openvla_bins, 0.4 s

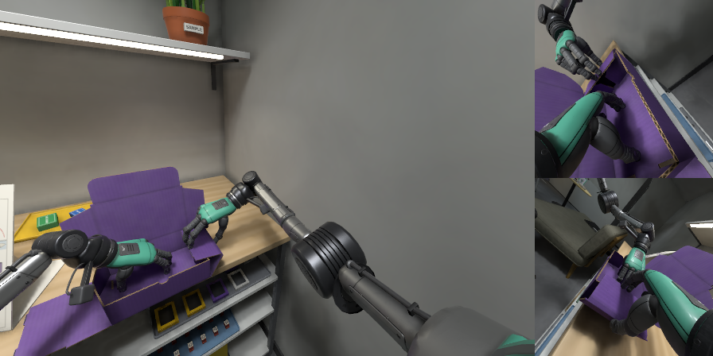R -184 184 579, -40 88 25, -71 -12 -69, 63, tips 15 10 124, 23 87 126, 6 89 125, -10 41 65, -22 39 58. L -318 261 525, -18 80 57, -79 23 -57, 84, tips 14 4 124, 23 -95 125, 6 -96 125, -10 -40 67, -21 -39 59. Base. Head -26 17. Camera 491, 6 -91 -41

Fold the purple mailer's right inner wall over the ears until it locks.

120 129 122 131 131 123 123 129 142 123 127 120 126 128 120 126 128 128 126 129 129 127 128 128 128 128 129 129 218 129 127 128 128 127 128 128 128 128 128 128 128 128 128 128 128 128 128 128 128
